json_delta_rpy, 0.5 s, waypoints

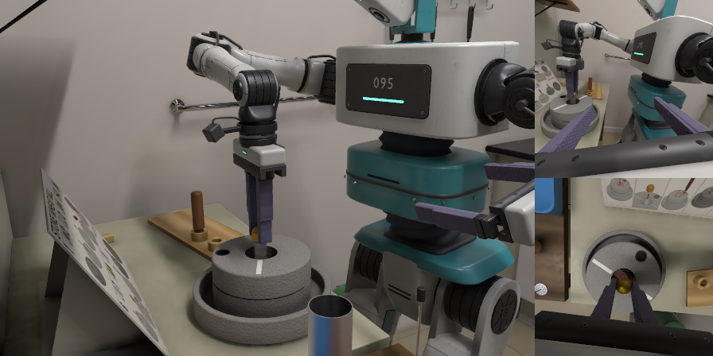R 409 -51 152, 0 0 -100, -21 -98 0, 31. L 246 236 265, -25 -95 -17, -93 19 30, 128. Base. Camera 858 605 476, -56 -78 -27, -81 59 -3

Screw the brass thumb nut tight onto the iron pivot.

{"right": {"position": {"x": 0.7, "y": 0.9, "z": -1.0}, "rotation": {"roll": 0.2, "pitch": 0.0, "yaw": -60.4}, "grip": 0.00}, "left": {"position": {"x": 0.4, "y": 0.1, "z": -0.1}}, "base": {"forward": 0.1, "left": 0.0, "turn_left": 0.0}}
